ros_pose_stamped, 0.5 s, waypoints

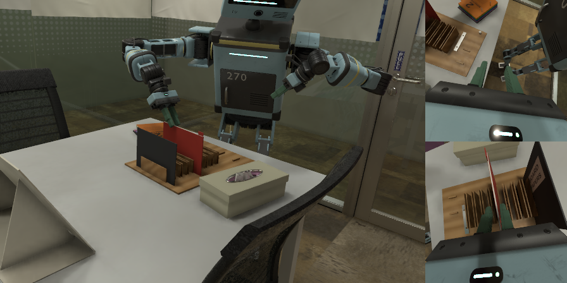R 603 -188 164, 32 56 -76, 87 -50 0, 18. L 349 155 262, -23 -67 -71, -94 33 -1, 39. Base. Camera 1844 225 576, -92 -20 -34, -23 97 7
right_pose: {position: {x: 0.6031, y: -0.1880, z: 0.1640}, orientation: {x: -0.812, y: -0.470, z: -0.301, w: 0.174}}
right_gripper: {position: 0.0179}
left_pose: {position: {x: 0.3493, y: 0.1552, z: 0.2619}, orientation: {x: 0.535, y: -0.754, z: 0.222, w: 0.309}}
left_gripper: {position: 0.0388}
base: {forward: 0.0000, left: 0.0000, turn_left: 0.000}

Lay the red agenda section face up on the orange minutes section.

right_pose: {position: {x: 0.6121, y: -0.1732, z: 0.1428}, orientation: {x: -0.812, y: -0.469, z: -0.301, w: 0.173}}
left_pose: {position: {x: 0.3490, y: 0.1550, z: 0.2621}, orientation: {x: 0.535, y: -0.754, z: 0.223, w: 0.309}}
base: {forward: 0.0000, left: -0.0002, turn_left: 0.000}
